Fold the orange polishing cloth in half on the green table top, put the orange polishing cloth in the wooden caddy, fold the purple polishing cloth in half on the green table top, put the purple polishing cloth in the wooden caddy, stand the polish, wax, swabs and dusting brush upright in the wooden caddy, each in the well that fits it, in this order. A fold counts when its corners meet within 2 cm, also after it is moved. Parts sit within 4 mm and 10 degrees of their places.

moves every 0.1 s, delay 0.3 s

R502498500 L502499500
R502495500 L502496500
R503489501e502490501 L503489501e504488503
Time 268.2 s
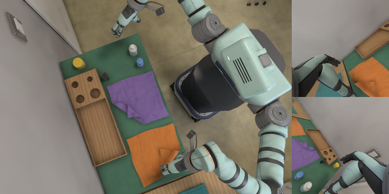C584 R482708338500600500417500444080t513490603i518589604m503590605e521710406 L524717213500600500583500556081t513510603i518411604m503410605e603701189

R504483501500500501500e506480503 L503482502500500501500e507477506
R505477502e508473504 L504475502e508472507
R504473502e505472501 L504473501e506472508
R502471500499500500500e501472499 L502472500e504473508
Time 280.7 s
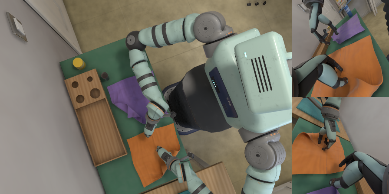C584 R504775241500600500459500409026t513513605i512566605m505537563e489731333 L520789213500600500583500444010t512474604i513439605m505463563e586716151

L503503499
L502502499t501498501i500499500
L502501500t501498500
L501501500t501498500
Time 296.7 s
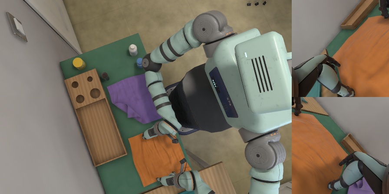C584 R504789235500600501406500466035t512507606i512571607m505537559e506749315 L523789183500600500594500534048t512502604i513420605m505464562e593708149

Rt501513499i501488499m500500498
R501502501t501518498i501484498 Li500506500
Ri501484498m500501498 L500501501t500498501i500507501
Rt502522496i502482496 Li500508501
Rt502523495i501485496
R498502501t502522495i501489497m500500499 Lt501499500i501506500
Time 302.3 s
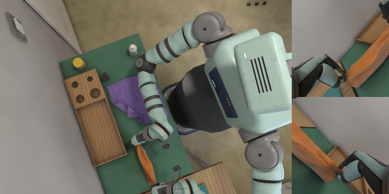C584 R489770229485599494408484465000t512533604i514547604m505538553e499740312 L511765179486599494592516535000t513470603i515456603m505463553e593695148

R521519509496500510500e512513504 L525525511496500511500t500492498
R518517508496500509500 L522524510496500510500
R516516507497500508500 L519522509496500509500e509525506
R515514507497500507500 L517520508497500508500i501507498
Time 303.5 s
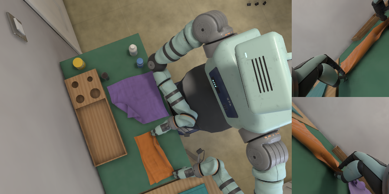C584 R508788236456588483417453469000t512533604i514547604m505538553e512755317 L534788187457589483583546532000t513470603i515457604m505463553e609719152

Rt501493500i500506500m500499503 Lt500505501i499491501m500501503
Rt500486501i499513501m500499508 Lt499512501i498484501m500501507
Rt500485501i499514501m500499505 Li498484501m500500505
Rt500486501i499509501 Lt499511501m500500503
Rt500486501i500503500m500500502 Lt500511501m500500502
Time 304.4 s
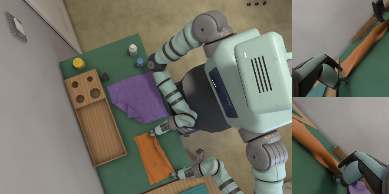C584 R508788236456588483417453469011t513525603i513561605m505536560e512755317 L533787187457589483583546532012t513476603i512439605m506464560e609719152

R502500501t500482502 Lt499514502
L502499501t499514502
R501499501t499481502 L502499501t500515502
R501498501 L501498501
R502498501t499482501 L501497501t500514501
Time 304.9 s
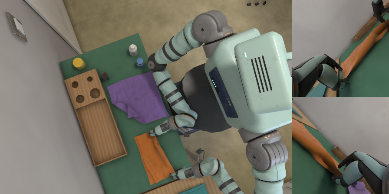C584 R508787236456588483418453469013t513523603i513561605m505536562e512755317 L533787187457588483583547531014t513478603i512439605m506464562e609719151

R502496502 L501494501t500513501
R501486502 L501485501
R500476501501500498500e497498498 L499476501500500499500
R501475500503500492500t500505500e498498497 L497476501502500493500t500493499
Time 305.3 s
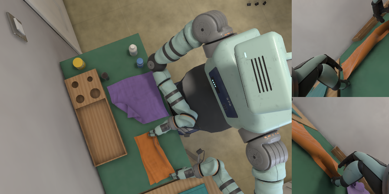C584 R508786236456588483417453469019t513517605i513561605m505536562e512755317 L533786187457589483583546532019t513483605i512439605m506464562e609718151

R502481500505500486500t501512499e504502497 L495481501505500486500t500489499
R503487501506500484500t501513499e508505496 L494487501507500483500
R504491501507500483500e510506494 L494491501507500483500
R505493501507500483500t500504500e512506492 L495493501506501483500
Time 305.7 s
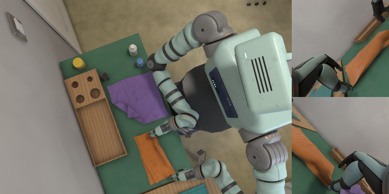C584 R509779236462591485415459468031t512505605i513561605m505536562e512755317 L533778187461591485585542532028t513492605i512439605m506464562e609712150

R504494501506500484500 L496494502506501484500
R504495501504500488500 L497495502505500487500t500499500
R503496501503500492500 L498495501503500491500
R501498501502500496500
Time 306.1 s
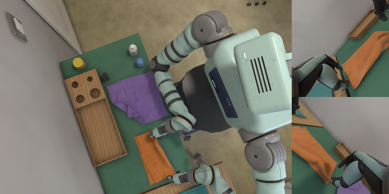C584 R511775236486599495408486465019t513517604i513561605m505536562e516757314 L531775187486599494593515535019t513483604i512439605m506464562e603702148

R501498501
hold
hold
R492502498 L494502499
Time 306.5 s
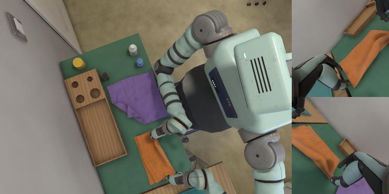C584 R512774236500600500407501464018t513518604i513561605m505536562e520759312 L530774188499600499594501535018t513482604i512439605m506464562e600699148

R483506494 L486506497501499499500
R476509490e477483498 L479509494e484506501
R472510488500501499500e476481497 L476511491500500499500
R473511489 L479512493
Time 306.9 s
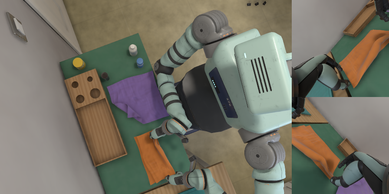C584 R511774236500600500407500464018t513518604i513561605m505536562e519758312 L529774187499600499594501535018t513482604i512439605m506464562e599699148

R480512492 L485512495500500500500
R490513497 L492513498
R497514500 L497514500500500500500
R500514501 L500514501
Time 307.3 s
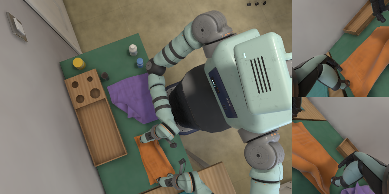C584 R499780230501600501406502465018t513518604i513561605m505536562e510751311 L520780184501600501593498535018t513482604i512439605m506464562e592703148

R500513501 L500512501
R500507501 L500507502
L501501501
hold
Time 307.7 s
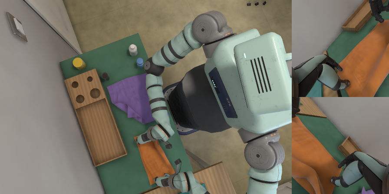C584 R496786229501600501406501465018t513518604i513561605m505536562e509750311 L517786183502600501593498536018t513482604i512439605m506464562e590708149

hold
R501499501 Li501501501
L500499501
R500499500 L498499500
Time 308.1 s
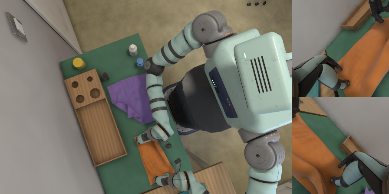C584 R496788229501600501406501465018t513518604i513561605m505536562e509751312 L517788183501600501593498536018t513482604i512439605m506464562e590709149

R499499500t500501500 L496499499
R498499500t500506499i500495499m500500499 L495499499i500499500
R497499500t501510498i501491499m500500497 L494499499
Rt501510498i501491499 L494499498i499497500
R499499501t500505499i500495499m500500497 L494499498i499496500
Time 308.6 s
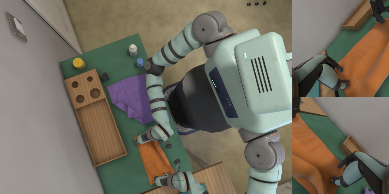C584 R496789229501600501406501465017t513518604i513560605m505536562e509750311 L516788182501600501593498536017t513482604i513442605m506464562e589709149

R499499501i500499500m500500497 L495499499
R498498500t499499501i499501501 L495499499i499496500
R498498500t499498501i499502501 L495499498i499496501
R498499500 L495499498i500496501
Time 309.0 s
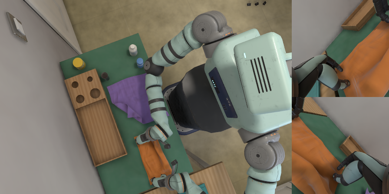C584 R495789229501600501406501465004t514527603i514552604m506536558e508750311 L513788181502600501593498536017t513482604i513441605m506464562e588709150

Rm500500501 L497499500i500496501
R500497501m500500502 L499498501
R500487501e496496499 L500488501
R502477502m500500502 L502478502
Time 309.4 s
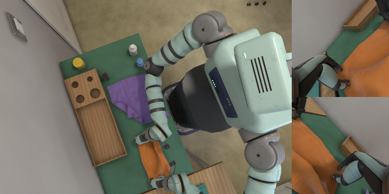C584 R494789228501600501406501465006t513526604i513553604m506536557e508750311 L511788180501600501593498535018t513482604i513440605m506464562e587710150

R512472506t500493501i500507501m500500504 L513472506i500501500
R525472511 L526471512i500503499
R533478515500500501500 L535477516e519482497
R536485516500500502500t500497500i500502500 L539485517499500501500e519485498
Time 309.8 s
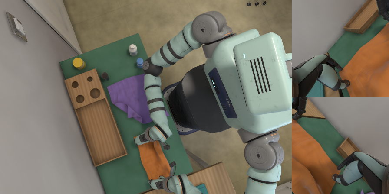C584 R495782229501600501406501465007t513525604i513554605m506536559e507749311 L512782181501600501593498536019t513482604i513437606m506464562e587707149

R530490513 L532491515e516492499
R520494509500500500500 L521494511
R510497505 L510497506
hold
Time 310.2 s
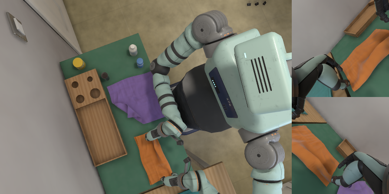C584 R508774234500600500406500465017t513519605i513560606m506536562e515755311 L527774187500600500593500536018t513482604i513440605m506464562e596699148

hold
L501498501
hold
hold
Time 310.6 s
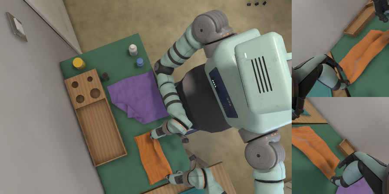C584 R512773236500600500406500465017t512518605i513560605m506536562e520758312 L530773189500600500593500536018t513482604i513440605m506464562e599698148

R501499501
R502499501
hold
hold
hold
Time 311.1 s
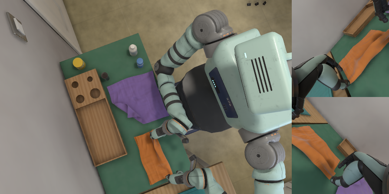C584 R512773236500600500406500465017t512518605i513560605m506536562e520759312 L531773189500600500593500536018t513482604i513440605m506464562e599698148

R497509498499499502500t500496500i500504500e486494503 L499509500500499500500
R494520496498499504500e478489506 L497520498
R492524496498499503500i500503500 L495524498
R494523497499499502500 L496523499500499501500
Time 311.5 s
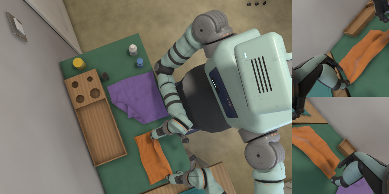C584 R512774235500600500406499465017t512518605i513561605m506536562e521759312 L530774188500600500593500536018t513482604i513440605m506464562e599698148

R497521500 L499521501
R500517501 L501517501
R501509501 L501509501
Rt500504500i500497500 Lt500497500i500502500
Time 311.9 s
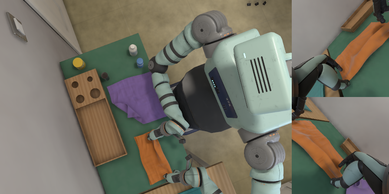C584 R509785233495600499407495464023t512515605i513564605m506536562e513755314 L529785187500600500593500537018t513482604i513440605m506464562e597705148

R499499501t500506500i500495500 L499499501t500495500i500504500
R498499501i500494500 L498499500
R497499500t500505500i500494500 L497499500t500496500i500504500
R497499500t500505500i500494500 L497499500t500496500i500504500
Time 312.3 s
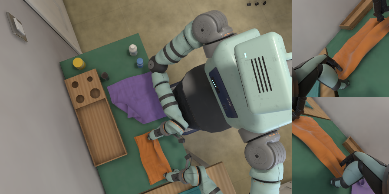C584 R509789233495600498407495463021t512515605i513563605m506536562e513755315 L529788187500600500593500537016t513481604i513440605m506464562e596709149

R498499500t500505500i500494500 L498499500t500496500i500504500
R498499500t500506500i500494500e495496499 L498499500t499496500i500504500
R497499500t500506500i500494500 L497499500t500496500
R497499500t500506500i500494500 L497499500t500496500i501504500
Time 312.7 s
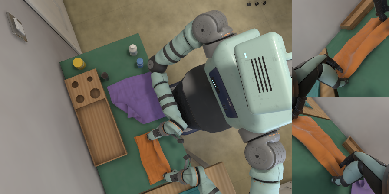C584 R508789233495600498407495463013t512520605i513556606m506536562e512755315 L527788187500600500593500537009t513476604i513445605m506464562e595709149

R498499500t500507500i501494500 L498499500t500495500i500503501
R498499500t500507499i501493499 L497499500t500494500i500503501
R497499499t500508499i501493499 L497499500t500498499i500505500
R497499499t500507499i501494499 L497500500i501507500
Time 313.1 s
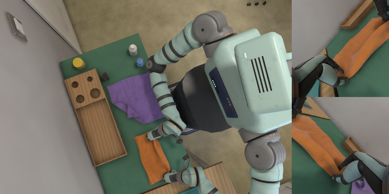C584 R507788233495600498407495464005t512525605i513549606m506536562e511753314 L526788186500600500593500537004t513473605i513449605m506464562e595709149

R498498500 Li501507499
R498498500 L499499500i501506499
R499498500t501507498i501494498 Li501507498
R500497501t501511496i501490496m500500498 L500497500t501497499i501503499
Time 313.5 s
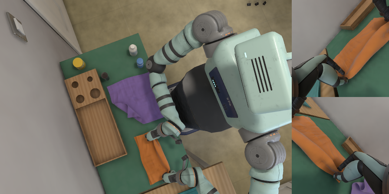C584 R506788232495600498407495463000t512530605i514543606m506536562e510753314 L525788186500600500593500537003t512475605i513454606m506464562e594709149

Rt501514495i502487495m500500497 L500497501t501493498i501505498m500500499
Lt501489497i501508497m500500497
Rm500500497 Lt501489497i502510496
R500497501m500500497 L500497501i502510496m500500497
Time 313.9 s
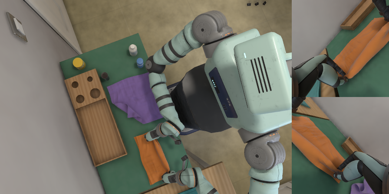C584 R505788232495600498407495464000t512531605i514543605m506536561e510753314 L525788186500600500593500537000t513473604i514459605m506464562e594709149

R499490500 L499491500t501489497m500500497
R498484500m500500497 L498484500
R498483500 L498482500m500500497
R498484500m500500497 L498484500i500510496
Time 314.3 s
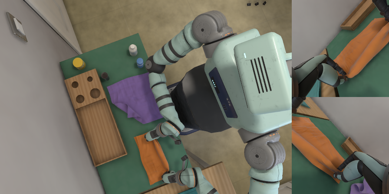C584 R505787232495600498407495464000t512531605i514542605m506536557e510753314 L525787186500600500593500537000t513471604i516459605m506463559e594709149

R499490501 L499490501m500500497
R500496501m500501498 Lt501488496i501511495
Lt501487496i502511495
Rm500501499 Lm500499499
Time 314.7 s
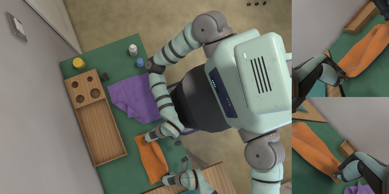C584 R504781231495600498407495464000t512531605i514542605m506536554e510752313 L524781185500600500593500537000t512471604i514459605m506463555e595705148

Li502512495m500499499
hold
hold
hold
